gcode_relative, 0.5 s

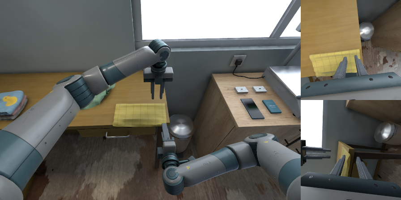R 497 -91 840, 94 0 -33, -33 0 -94, 45. L 646 -64 927, 0 0 -100, -1 -100 0, 30. Base. Head -3 49. Camera 134 -5 1488, 66 -3 -75, -5 -100 0

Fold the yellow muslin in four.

T1 G91 G1 X9.2 Y-0.9 Z0.0
T2 G91 G1 X1.2 Y-8.2 Z-11.7
